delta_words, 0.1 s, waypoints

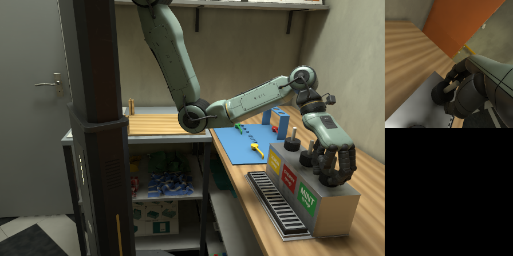R 374 366 615, 2 100 -5, 29 -6 -95, 35, tips 7 30 147, 32 87 150, 8 81 148, -13 52 67. Base. Camera 533, 1 37 93, 100 -3 0

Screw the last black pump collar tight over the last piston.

R right 3 away 2 ccw 1 close 15t513513498i497489498m500495498r500500500
